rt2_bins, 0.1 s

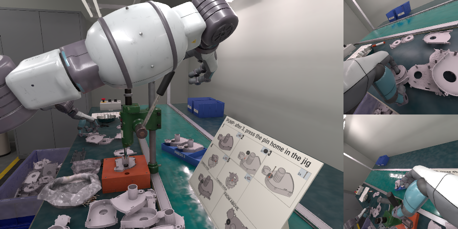R 944 -225 1202, -44 79 -42, 88 31 -35, 84, tips 21 6 153, 30 110 154, 6 110 154. L 582 552 766, 7 -10 -99, -77 -63 1, 28, tips 24 -24 133, 25 -92 135, 8 -54 93. Base. Camera 724 -904 1231, 26 94 -23, 96 -27 1

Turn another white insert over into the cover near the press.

0 128 128 128 128 128 128 75 128 128 128 128 128 128 128 128 128 128 128 128 128 128 128 207 128 126 128 128 131 128 128 128 128 128 128 128
